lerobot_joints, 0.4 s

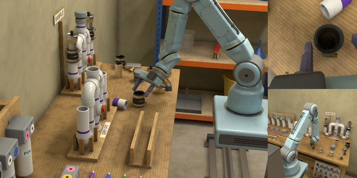R joints 15 35 -1 137 -60 -50 24, 484 9 64, 46 54 -70, 76 -65 0, 67. Torso joints 445. Base. Camera 320 1758 903, 11 -90 -42, -99 -14 3
{"j1.pos": 15.4, "j2.pos": 35.4, "j3.pos": -0.6, "j4.pos": 136.8, "j5.pos": -59.8, "j6.pos": -49.8, "j7.pos": 23.9, "grip.pos": 93, "t1.pos": 445.0, "forward.pos": 0.0, "left.pos": 0.0, "turn_left.pos": 0.0}

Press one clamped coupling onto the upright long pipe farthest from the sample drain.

{"j1.pos": 14.1, "j2.pos": 38.0, "j3.pos": 0.0, "j4.pos": 135.1, "j5.pos": -57.1, "j6.pos": -49.5, "j7.pos": 22.3, "grip.pos": 93, "t1.pos": 445.0, "forward.pos": 0.0, "left.pos": 0.1, "turn_left.pos": 0.0}
